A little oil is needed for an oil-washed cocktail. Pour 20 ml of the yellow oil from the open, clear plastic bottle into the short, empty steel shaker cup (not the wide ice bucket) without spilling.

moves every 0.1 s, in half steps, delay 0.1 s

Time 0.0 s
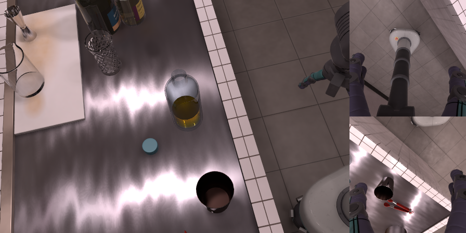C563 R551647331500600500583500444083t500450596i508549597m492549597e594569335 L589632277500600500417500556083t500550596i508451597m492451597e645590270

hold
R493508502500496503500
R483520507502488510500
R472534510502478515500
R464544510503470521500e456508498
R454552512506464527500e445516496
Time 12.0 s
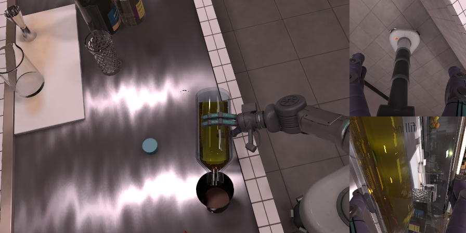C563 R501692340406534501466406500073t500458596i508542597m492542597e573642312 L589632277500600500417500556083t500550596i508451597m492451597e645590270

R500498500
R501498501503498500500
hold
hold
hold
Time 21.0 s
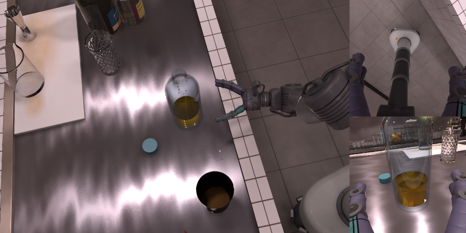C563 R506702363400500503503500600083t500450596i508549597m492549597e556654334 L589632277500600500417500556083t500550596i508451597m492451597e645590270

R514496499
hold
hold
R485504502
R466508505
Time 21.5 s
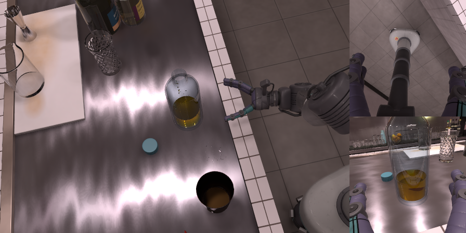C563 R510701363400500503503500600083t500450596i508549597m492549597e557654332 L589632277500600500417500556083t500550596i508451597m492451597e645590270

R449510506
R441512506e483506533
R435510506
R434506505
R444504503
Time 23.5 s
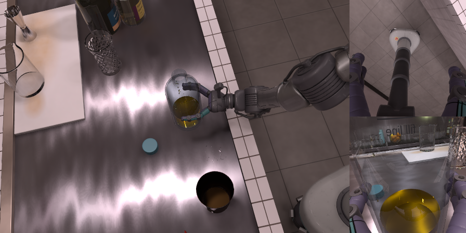C563 R484705365400500503503500600076t500456596i508544597m492544597e552658346 L589632277500600500417500556083t500550596i508451597m492451597e645590270

Rt500525501
Rt500525500i500479501m500479501
Rt500524500
hold
R500496500
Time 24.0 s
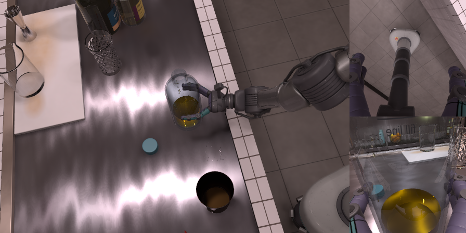C563 R484705365400500503503500600073t500458597i508543597m492543597e552658346 L589632277500600500417500556083t500550596i508451597m492451597e645590270

R500482500
R501464499
R505450494504498498500
R509446487510498495500e485446460
R516462476519496490500e494454459
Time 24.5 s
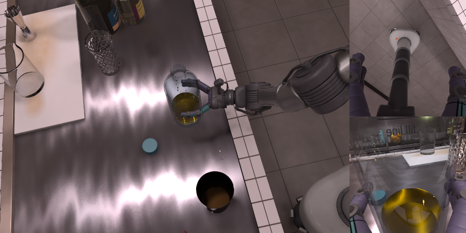C563 R485698364400501503503499600073t500458597i508543597m492543597e550652341 L589632277500600500417500556083t500550596i508451597m492451597e645590270

R524482468528494487500e508470459
R526492462532494486500e515476457
R526494462530494484500
R528496463530494484500
R528496463532494486500
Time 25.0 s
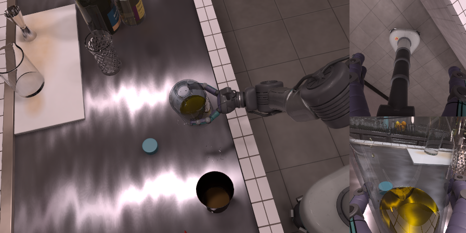C563 R491693356401513500496474597073t500458596i508543597m492543597e552642329 L589632277500600500417500556083t500550596i508451597m492451597e645590270

R525496463532494486500
R525496463530494484500
R526496462530494484500
R526496465529494486500
R521498471530492487500
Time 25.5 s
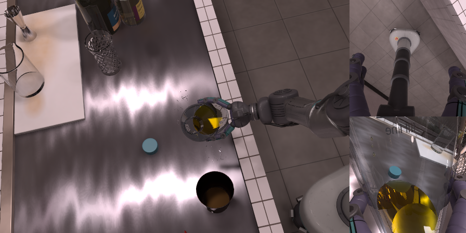C563 R498693345404528500485448584073t500458596i508543597m492542597e560637318 L589632277500600500417500556083t500550596i508451597m492451597e645590270

R516498476532490491500e523488480
R509498487534490495500e516496488
R504498496532490497500
R501498501533488500500
R501498501533488500500
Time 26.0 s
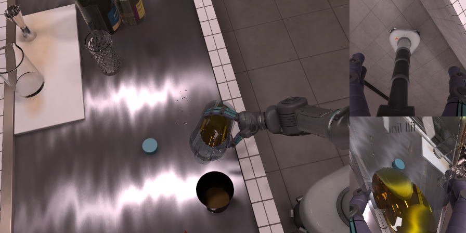C563 R502693340406534501473425560073t500458596i508542597m492542597e567636313 L589632277500600500417500556083t500550596i508451597m492451597e645590270

R500498500533488500500
R500498500533488500500
R503498500531490498500
R503498500531490498500
R501498501530490500500
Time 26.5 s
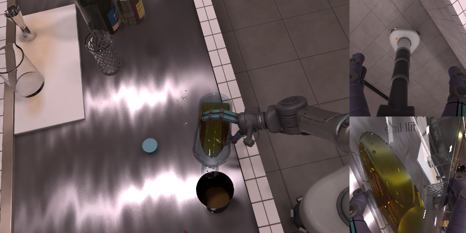C563 R502693340406534501468412534073t500458596i508542597m492542597e570638312 L589632277500600500417500556083t500550596i508451597m492451597e645590270

R500498500524490500500
R500498500520492499500
R501498501517494499500
R501498501513496501500t500526500i500479501m500479501
R501498501510496501500
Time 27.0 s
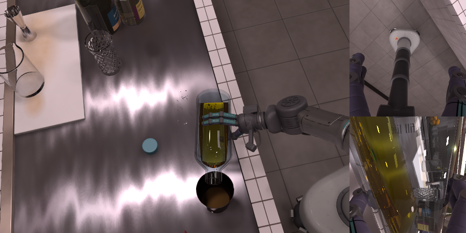C563 R502693340406534501466407510073t500458596i508542597m492542597e573641311 L589632277500600500417500556083t500550596i508451597m492451597e645590270

hold
R500498500503500500500
hold
hold
R503498500
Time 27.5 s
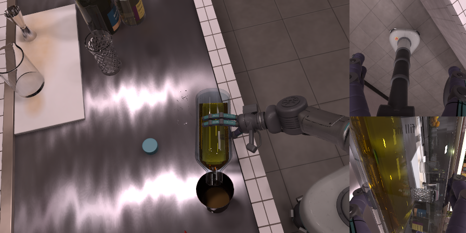C563 R501693340406534502466406505073t500458596i508542597m492542597e574642311 L589632277500600500417500556083t500550596i508451597m492451597e645590270

hold
hold
hold
hold
hold
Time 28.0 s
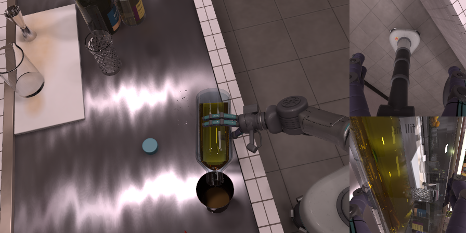C563 R502693340406534502466406505073t500458596i508542597m492542597e574642311 L589632277500600500417500556083t500550596i508451597m492451597e645590270

hold
hold
hold
hold
hold
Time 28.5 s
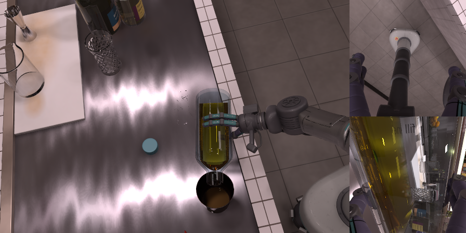C563 R502693340406534502466406505073t500458596i508542597m492542597e574642311 L589632277500600500417500556083t500550596i508451597m492451597e645590270

hold
hold
R500498500503498500500
hold
R501498501504498501500
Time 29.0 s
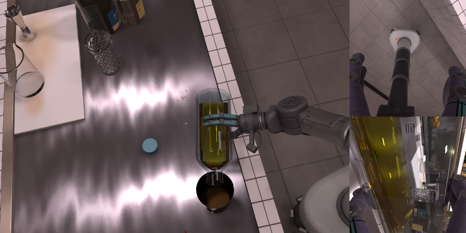C563 R501693340406534501466406504073t500458596i508542597m492542597e574642311 L589632277500600500417500556083t500550596i508451597m492451597e645590270

R501498501506498500500
R501498501506498500500
R501498501506498500500e497496500
Re492492500
R501498499503500500500
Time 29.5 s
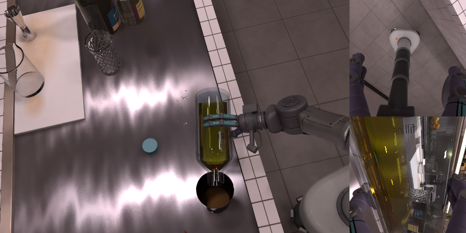C563 R502693340406534501466406499073t500458596i508542597m492542597e574642312 L589632277500600500417500556083t500550596i508451597m492451597e645590270

Re494492500
hold
hold
hold
hold
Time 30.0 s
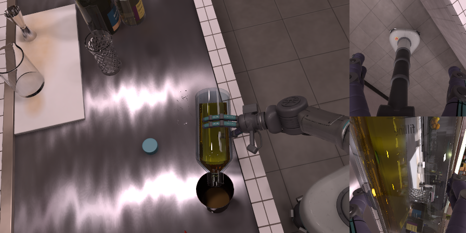C563 R502693340406534502466406498073t500458596i508542597m492542597e573641312 L589632277500600500417500556083t500550596i508451597m492451597e645590270

R501498501
hold
hold
hold
hold
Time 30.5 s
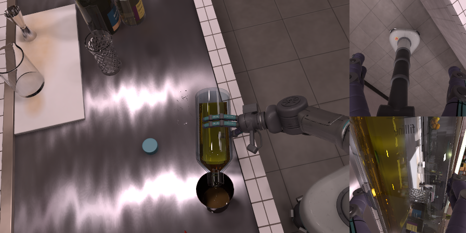C563 R502693340406534502466406498073t500458596i508542597m492542597e573641312 L589632277500600500417500556083t500550596i508451597m492451597e645590270

hold
hold
hold
hold
hold
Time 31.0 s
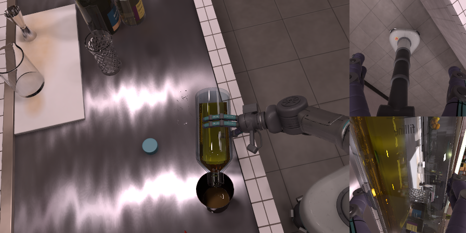C563 R502693340406534502466406498073t500458596i508542597m492542597e573641312 L589632277500600500417500556083t500550596i508451597m492451597e645590270

hold
hold
hold
hold
hold
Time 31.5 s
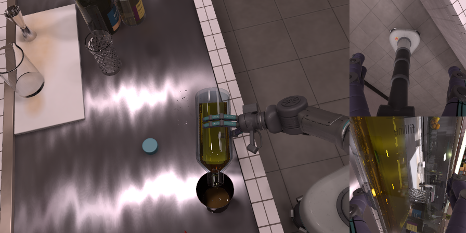C563 R502693340406534502466406498073t500458596i508542597m492542597e573641312 L589632277500600500417500556083t500550596i508451597m492451597e645590270

hold
R503498500497500500500
R504498501492502500500
R506498503485506502500
R507498501480508501500
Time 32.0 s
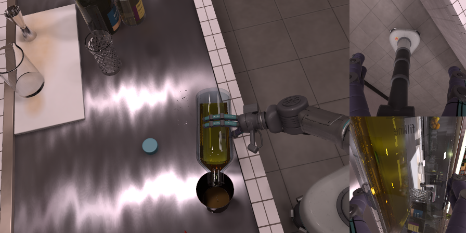C563 R502693340406534501466406501073t500458596i508542597m492542597e573640312 L589632277500600500417500556083t500550596i508451597m492451597e645590270

R507496501479508500500
R506496500480508501500
R507496498480506501500
R507496498480506501500
R507496498480508501500
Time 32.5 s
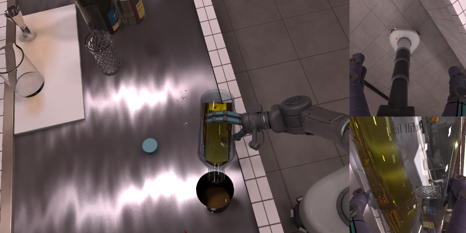C563 R504692340406534501467408522073t500458596i508542597m492542597e571638311 L589632277500600500417500556083t500550596i508451597m492451597e645590270

R508496497479508500500
R507494495479508500500
R508494494479508500500e492484500
R508492494477508501500e493480499
R507492493476510500500e492480500
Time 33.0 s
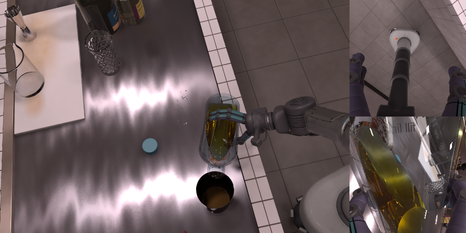C563 R505691339406534501469415542073t500458596i508542597m492542597e570635311 L589632277500600500417500556083t500550596i508451597m492451597e645590270

R509492490473510500500
R509490487472510502500
R509488487472510502500
R507490490472510502500
R496494502472508504500
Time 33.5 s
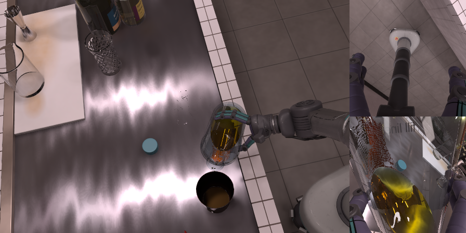C563 R508689335406534501476431568073t500458596i508542597m492542597e569628311 L589632277500600500417500556083t500550596i508451597m492451597e645590270

R485498516471508509500
R478502531468508512500
R470506543470506513500
R466506547470506516500
R464506549470506516500
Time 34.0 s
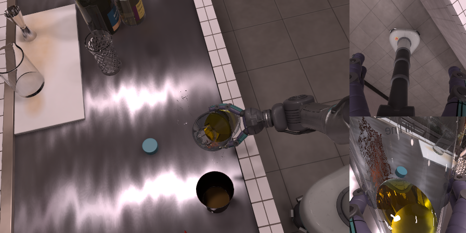C563 R503689341404526500486450585073t500458596i508542597m492542597e562632316 L589632277500600500417500556083t500550596i508451597m492451597e645590270

R466508547470506516500
R466508547470506516500e464528549
R466506547470506516500
R466506547471506514500
R468508544471506514500
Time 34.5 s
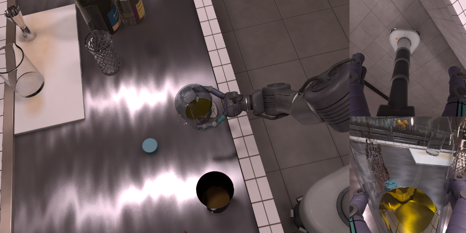C563 R492692354401511500497476597073t500458596i508542597m492542597e552641328 L589632277500600500417500556083t500550596i508451597m492451597e645590270

R470512540472506513500
R476524532478504510500
R483538525485504508500
R492540515493502505500
R499536504
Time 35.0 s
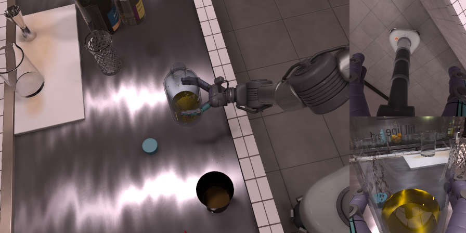C563 R484698364400501503503499600073t500458596i508542597m492542597e549651341 L589632277500600500417500556083t500550596i508451597m492451597e645590270

R501528499
R501518499
hold
hold
hold
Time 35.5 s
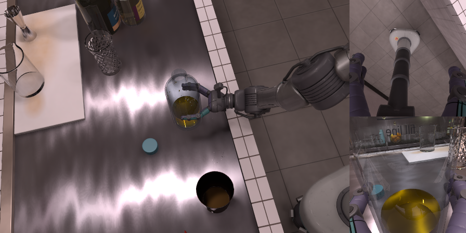C563 R484704365400500503503499600073t500458596i508542597m492542597e552658346 L589632277500600500417500556083t500550596i508451597m492451597e645590270

R501498499499500501500
R500500500t500519501i500483501m500483501
R501500501t500506501i500494501m500494501
R501500501t500499500i500501500m500501500
hold
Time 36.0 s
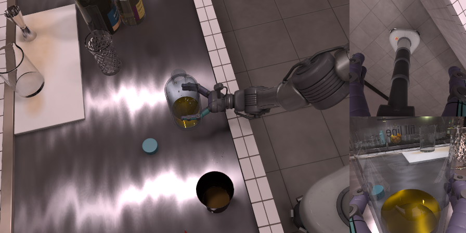C563 R484705365400500503503500600074t500457596i508543597m492543597e552658346 L589632277500600500417500556083t500550596i508451597m492451597e645590270

Ri500501500
Rt500500501m500500501
Rt500498501i500502501m500503501
Rt500494500i500504500m500504500
hold
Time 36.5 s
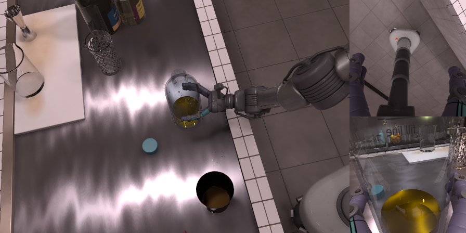C563 R484705365400500503503500600079t500455596i508546597m492546597e552658347 L589632277500600500417500556083t500550596i508451597m492451597e645590270

hold
R503500500i500501500
R511498499m500501500
R521498500
R535498499e499488480
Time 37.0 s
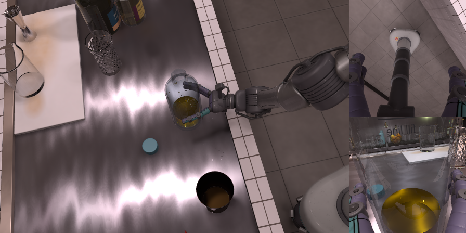C563 R485705365400500503503500600083t500449596i508549597m492549597e552658346 L589632277500600500417500556083t500550596i508451597m492451597e645590270

R551496497e501488474
R563494495e507486466
R572490495
R566486495
R554486494
